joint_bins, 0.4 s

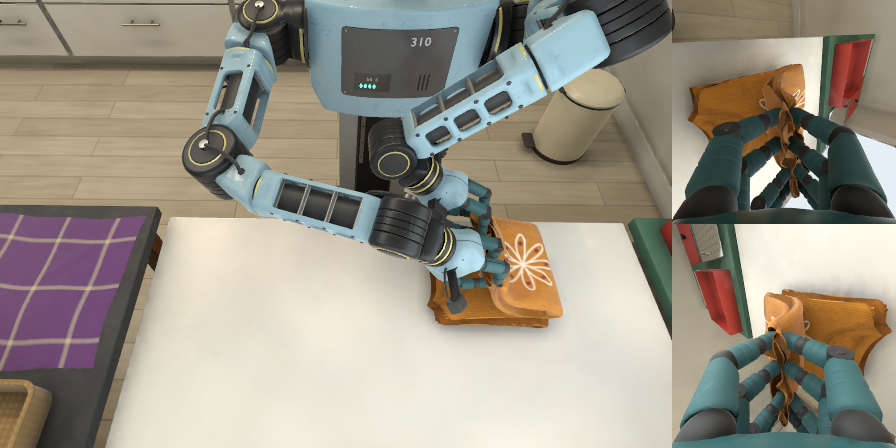R joints 78 16 -75 85 -79 61 -30, 468 138 146, -8 72 -69, 0 -70 -72, 0, tips 19 -11 129, 19 5 127, -19 7 128, -19 -10 130. L joints 130 3 -124 110 -66 98 167, 372 135 146, 10 72 -69, 11 68 72, 2, tips 18 12 130, 19 -7 128, -19 -8 129, -19 10 130. Torso joints 594. Base. Camera 770 -92 749, -54 -2 -84, -2 100 -1

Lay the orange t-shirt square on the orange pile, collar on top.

123 135 123 132 128 124 123 0 128 128 128 128 128 128 128 128 128 128 128 128 119 118 126 120 126 124 132 0 128 128 128 128 128 128 128 128 128 128 128 128 128 128 128 128
